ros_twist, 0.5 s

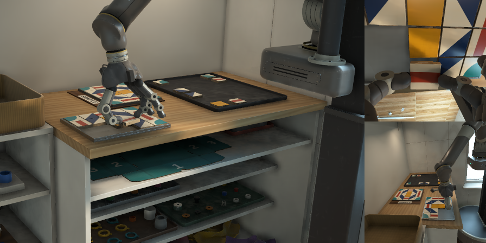R 400 428 37, -12 -14 -98, -3 -99 15, 41, tips 0 -34 158, 30 95 176, 0 30 161, -30 95 176. Base. Camera -820 1243 498, 73 -61 -30, -63 -78 4

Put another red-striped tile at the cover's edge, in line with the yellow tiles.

twist: {linear: {x: -0.003, y: 0.007, z: -0.007}, angular: {x: -0.01, y: 0.00, z: 0.01}}
gripper: {position: 0.026}
thumb: {thumb_x: 0.000, thumb_y: 0.000, thumb_z: 0.000}
index: {index_x: 0.000, index_y: 0.000, index_z: 0.000}
middle: {middle_x: 0.000, middle_y: 0.000, middle_z: 0.000}
ring: {ring_x: 0.000, ring_y: 0.000, ring_z: 0.000}
cmd_vel: {linear: {x: 0.000, y: 0.000}, angular: {z: 0.000}}
